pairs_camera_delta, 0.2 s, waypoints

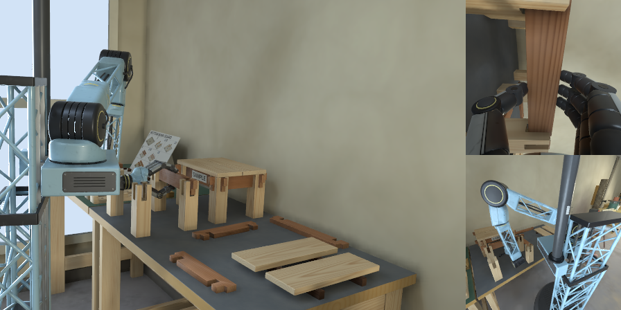R -266 99 1884, 84 -5 54, 4 -99 -15, 54, tips 0 -40 175, 30 37 178, 0 37 178, -30 37 178. Base. Camera 565, 5 -99 -15

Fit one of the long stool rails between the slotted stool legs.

position x=+0 y=+9 z=+1 rotation rx=+0.0 ry=-0.1 rz=-0.2 grip=-20 thumb thumb_x=+0 thumb_y=+7 thumb_z=-2 index index_x=+0 index_y=-4 index_z=-1 middle middle_x=+0 middle_y=-4 middle_z=-1 ring ring_x=+0 ring_y=-4 ring_z=-1 | base forward=+0 left=+0 turn_left=+0.0
